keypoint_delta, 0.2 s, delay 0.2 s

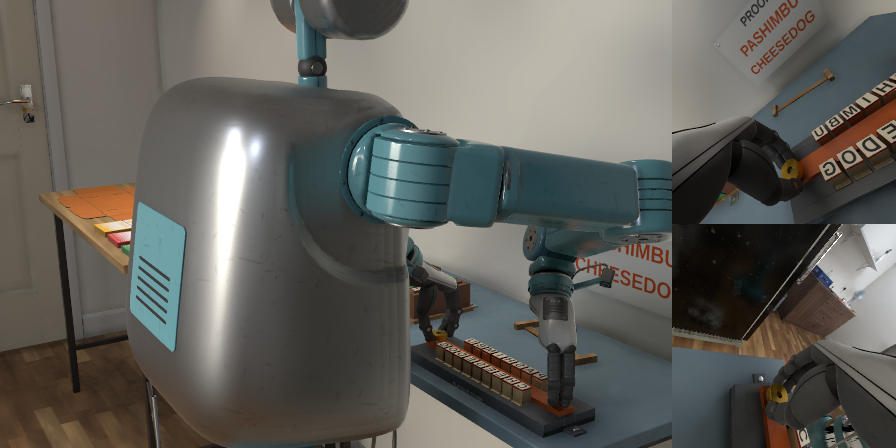R 308 541 1140, -1 100 -3, -22 -3 -97, 23, tips 15 28 124, 24 65 126, 6 66 125. L 163 541 1392, 2 100 1, -78 3 -63, 23, tips 15 -27 124, 24 -65 126, 6 -65 125. Base. Camera 589, -1 24 97, 100 3 0

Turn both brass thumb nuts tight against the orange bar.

R501500499503500483492500520t500509498i499495499m500497499 L501501501508500515493500480t501490498i499504499m500505499 B500500500
